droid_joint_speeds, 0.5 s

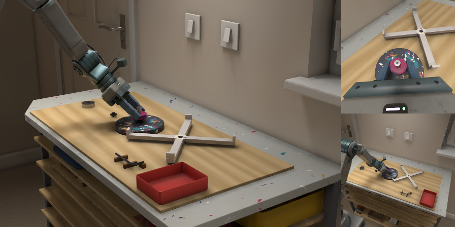R joints -2 39 1 108 -94 32 -49, 669 -86 60, 52 -50 -69, -70 -72 -1, 45. Torso joints 483. Camera -107 -1462 599, 52 79 -33, 84 -55 -1

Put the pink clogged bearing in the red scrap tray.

[0.01, -0.06, 0.01, -0.01, 0.10, 0.01, -0.13, 0.68, 0.000]
